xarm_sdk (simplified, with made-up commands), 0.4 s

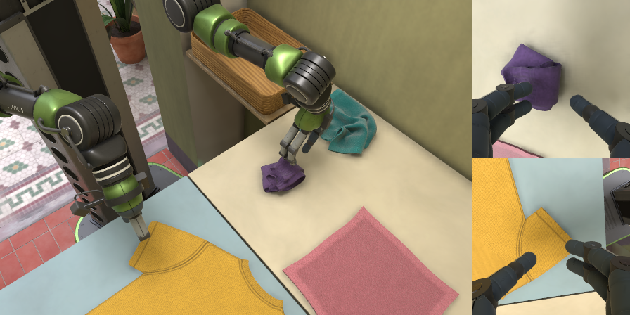R 332 -228 112, 1 -1 -100, -91 42 -1, 33, tips 0 -26 146, 12 24 146, -12 24 147. L 502 132 70, -6 -23 -97, 26 94 -24, 42, tips 0 30 145, 12 -29 146, -12 -29 146. Base. Camera 683 -412 776, -33 51 -79, 84 54 0
right.set_servo_cartesian([331.7, -227.7, 112.0, -179.6, -0.2, -114.8])
right.set_gripper_position(221)
right.move_thumb(0.0, -25.5, 145.6)
right.move_index(11.5, 24.3, 146.4)
right.move_middle(-11.5, 24.3, 146.6)
left.set_servo_cartesian([502.3, 131.7, 69.6, -165.9, 0.0, 164.8])
left.set_gripper_position(284)
left.move_thumb(0.0, 30.0, 145.3)
left.move_index(11.5, -29.2, 146.2)
left.move_middle(-11.5, -29.2, 146.3)
base.move(0.0, 0.0, 0.0)

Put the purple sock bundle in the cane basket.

right.set_servo_cartesian([331.8, -227.9, 111.9, -179.6, -0.3, -114.7])
right.move_thumb(0.0, -25.1, 145.5)
right.move_index(11.5, 24.2, 146.3)
right.move_middle(-11.5, 24.5, 146.5)
left.set_servo_cartesian([501.5, 115.2, 31.2, -166.6, 0.2, 164.8])
left.set_gripper_position(301)
left.move_thumb(0.0, 31.2, 145.3)
left.move_index(11.5, -29.3, 146.2)
left.move_middle(-11.5, -29.3, 146.3)
base.move(0.1, -0.2, 0.0)
